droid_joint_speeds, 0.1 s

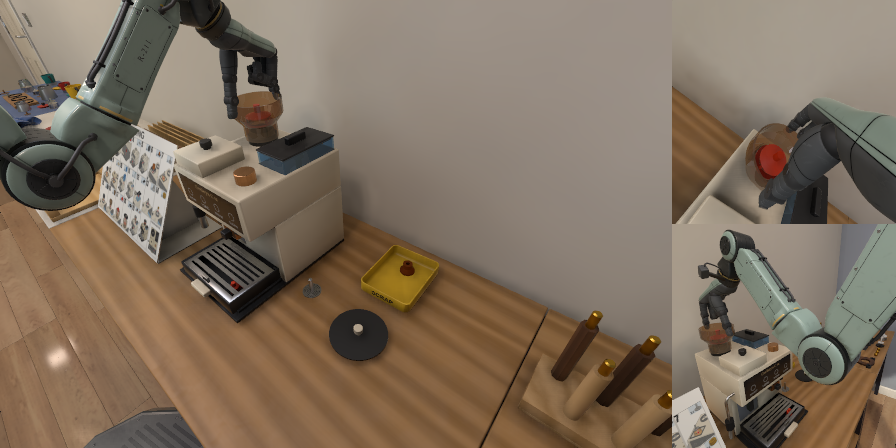R joints 14 20 116 4 -98 -4, 636 -106 1093, 2 0 -100, 99 -15 2, 76, tips 19 -9 149, 20 119 150, 8 54 76, -14 51 67. Torso joints 757. Camera 82 -630 1309, 68 42 -60, 49 -87 -6

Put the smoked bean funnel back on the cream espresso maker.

[0.00, -0.04, -0.03, 0.00, 0.07, 0.00, 0.47, 0.000, 0.000, 0.000, 0.000, 0.000, 0.000, 0.000, 0.000, 0.000, 0.000, 0.000, 0.000, 0.000]
